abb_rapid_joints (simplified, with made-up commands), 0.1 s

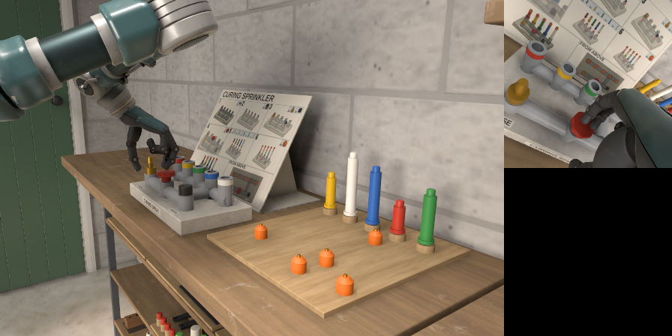R joints 3 113 -10 124 -109 87 -65, 385 -455 116, 0 0 -100, 17 -99 0, 47, tips 15 16 124, 24 78 125, 6 78 125, -10 40 66, -22 39 60. Torso joints 625. Base. Camera -563 -398 322, 93 -29 -23, -30 -95 0
MoveAbsJ [2.8,113.0,-9.9,123.5,-108.8,86.5,-64.7], v10, fine, tool0;
g_MoveTo 47.4;
Set_thumb [15.2,15.6,124.2];
Set_index [23.9,77.7,125.2];
Set_middle [6.4,78.2,125.4];
Set_ring [-10.0,40.3,66.2];
Set_little [-21.7,39.4,59.6];
Set_torso [625.0];
Set_base [0.0,0.0,0.0];

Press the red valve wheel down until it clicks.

MoveAbsJ [1.6,112.2,-10.0,123.7,-110.0,86.1,-63.8], v50, fine, tool0;
g_MoveTo 47.6;
Set_thumb [15.3,16.1,124.2];
Set_index [23.8,77.5,125.2];
Set_middle [6.3,77.9,125.4];
Set_ring [-10.0,40.4,65.8];
Set_little [-21.4,39.4,59.2];
Set_base [-0.1,0.0,0.0];
